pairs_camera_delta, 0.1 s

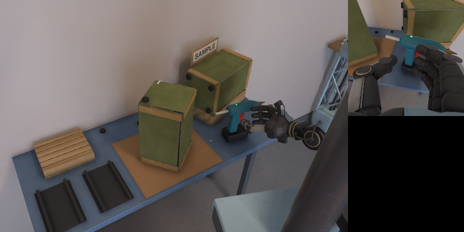R 303 13 1235, -60 -18 78, 77 -39 50, 39, tips 0 -32 176, 30 30 178, 0 30 178, -30 29 178. Base. Camera 986, 3 -76 -65

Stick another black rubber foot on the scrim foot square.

position x=-1 y=-26 z=-19 rotation rx=-1.8 ry=-3.3 rz=-7.0 grip=-3 thumb thumb_x=+0 thumb_y=+4 thumb_z=-1 index index_x=+0 index_y=-1 index_z=+0 middle middle_x=+0 middle_y=-1 middle_z=+0 ring ring_x=+0 ring_y=+0 ring_z=+0 | base forward=+0 left=+0 turn_left=+0.0
